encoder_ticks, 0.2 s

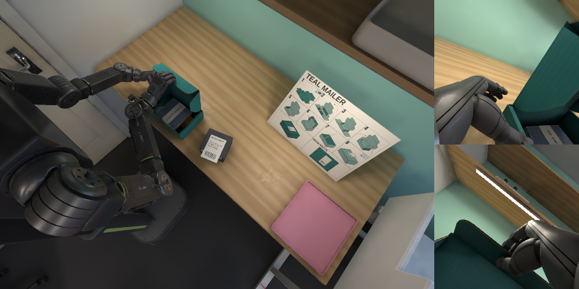R joints 14 6 -60 92 -81 -57 92, 509 59 1048, 87 7 -49, 50 0 87, 2, tips 13 31 104, 18 45 104, 2 46 105, -11 45 103, -23 47 91. L joints 18 16 -5 45 105 -57 -34, 529 173 875, -1 -93 -37, -100 1 0, 80, tips 19 8 104, 18 -85 106, 4 -85 105, -11 -85 102, -23 -85 87. Torso joints 896. Base. Camera 212 -432 1736, 27 21 -94, 64 -77 1
2208,2117,1360,3094,1125,1398,3098,2,13,31,104,18,45,104,2,46,105,-11,45,103,-23,47,91,2254,2230,1997,2558,3238,1404,1659,80,19,8,104,18,-85,106,4,-85,105,-11,-85,102,-23,-85,87,896,0,0,2048

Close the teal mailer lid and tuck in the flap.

2209,2115,1361,3094,1127,1398,3097,7,13,28,104,18,51,104,2,51,105,-11,51,103,-23,52,91,2253,2222,2003,2549,3242,1408,1633,65,-1,0,103,18,-84,106,4,-85,105,-11,-85,102,-23,-84,88,895,0,0,2048
